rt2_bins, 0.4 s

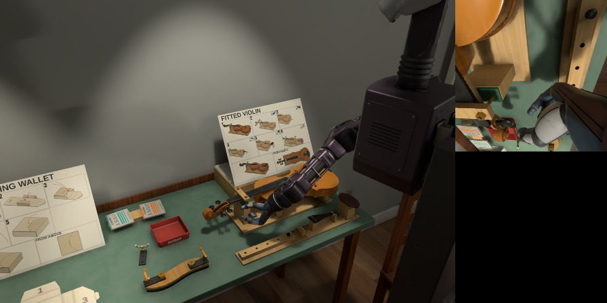R 466 100 100, 83 55 -11, -20 11 -97, 13, tips 12 21 105, 13 58 105, 6 36 62, -8 34 56, -17 32 50. Base. Camera -255 787 903, 66 -57 -49, -65 -76 -1

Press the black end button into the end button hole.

0 106 124 124 167 175 87 213 128 128 128 128 128 128 128 128 128 128 128 128 128 128 128 128 128 128
